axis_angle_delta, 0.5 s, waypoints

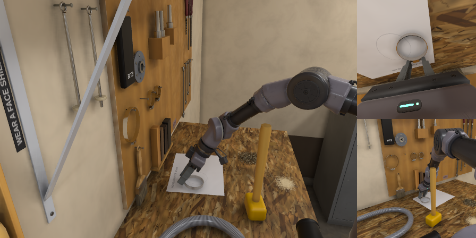R 333 -647 25, 36 -35 -87, 70 71 0, 33. Camera 788 59 636, -48 -78 -39, -85 53 -1

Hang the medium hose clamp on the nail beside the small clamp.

position: 0.7 0.9 6.4; rotation: 0.35 -0.50 -0.79 32.3; gripper: 0.0
